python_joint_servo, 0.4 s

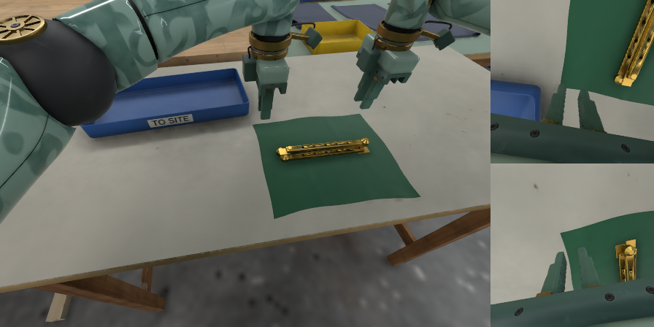R joints 116 47 -95 81 -122 115 83, 604 -313 57, 0 0 -100, -100 -6 0, 19. L joints 113 -11 -90 48 135 -115 10, 585 -81 59, -1 0 -100, -100 -5 1, 19. Torso joints 189. Base. Head -5 52. Camera 211 -8 354, 61 -5 -79, -9 -100 0
right.servo_j([2.018, 0.815, -1.652, 1.411, -2.124, 2.000, 1.444])
right.gripper.move(0.019)
left.servo_j([1.975, -0.195, -1.568, 0.838, 2.354, -2.011, 0.181])
left.gripper.move(0.019)
torso.move(0.189)
base.move(0.000, 0.000, 0.000)
head.move(-0.086, 0.907)

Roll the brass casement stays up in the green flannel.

right.servo_j([2.014, 0.816, -1.651, 1.415, -2.125, 1.996, 1.448])
left.servo_j([1.971, -0.194, -1.569, 0.844, 2.338, -1.997, 0.180])
